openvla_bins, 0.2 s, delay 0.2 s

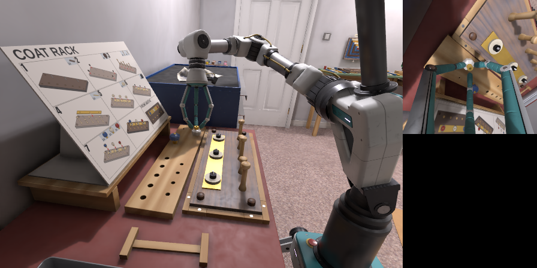R -19 -32 788, -2 99 14, 6 14 -99, 25, tips 0 -19 199, 16 9 199, -16 9 200. Base. Camera 362, 3 -91 -42

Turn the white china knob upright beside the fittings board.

127 128 128 128 128 128 28 128 131 128 124 126 128 132 126 128 128 128 128
